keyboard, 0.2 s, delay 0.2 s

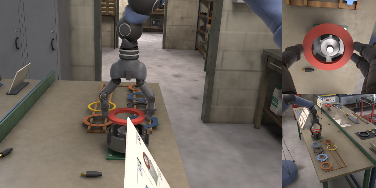R -30 361 894, 0 100 1, 100 0 3, 112, tips 0 -71 177, 15 64 178, -15 64 178. Base. Camera 489, 1 32 95, 100 -4 0

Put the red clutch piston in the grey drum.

> f6 w1 x15
